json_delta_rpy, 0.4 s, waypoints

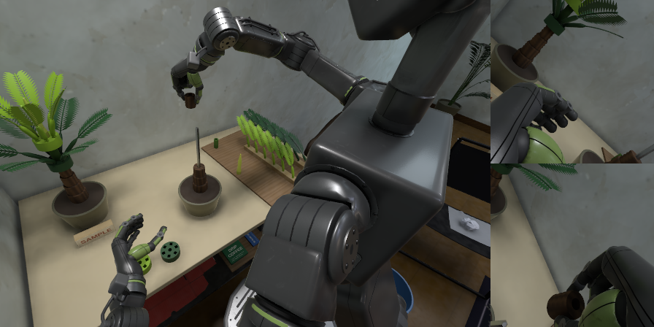R 513 -14 424, 4 -17 -98, 96 28 -1, 13, tips 16 28 124, 15 67 125, 7 45 63, -10 42 56, -22 42 51. L 395 254 207, 25 -97 -8, -97 -24 -2, 58, tips 15 -11 124, 21 -83 126, 4 -83 125, -13 -84 122, -28 -85 109. Base. Camera 28 416 745, 40 -64 -66, -80 -60 9

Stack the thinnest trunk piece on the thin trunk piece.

{"right": {"position": {"x": -35.9, "y": 17.1, "z": -11.2}, "rotation": {"roll": 0.1, "pitch": 0.0, "yaw": -0.6}, "grip": 0.00, "thumb": {"thumb_x": 0.9, "thumb_y": 12.2, "thumb_z": -3.4}, "index": {"index_x": 1.8, "index_y": -13.7, "index_z": -3.9}, "middle": {"middle_x": 0.0, "middle_y": -1.0, "middle_z": 1.2}, "ring": {"ring_x": -0.1, "ring_y": -0.2, "ring_z": 0.1}, "little": {"little_x": 0.3, "little_y": 0.0, "little_z": 0.0}}, "left": {"position": {"x": -0.5, "y": 0.0, "z": 0.2}, "rotation": {"roll": 0.0, "pitch": 0.1, "yaw": 0.1}, "thumb": {"thumb_x": 0.2, "thumb_y": 0.0, "thumb_z": 0.0}, "index": {"index_x": 0.2, "index_y": -0.1, "index_z": -0.3}, "middle": {"middle_x": -0.8, "middle_y": -0.7, "middle_z": 0.0}, "ring": {"ring_x": 0.2, "ring_y": 0.0, "ring_z": -0.4}, "little": {"little_x": 0.4, "little_y": -1.0, "little_z": -0.1}}, "base": {"forward": 0.2, "left": -0.1, "turn_left": 0.0}}
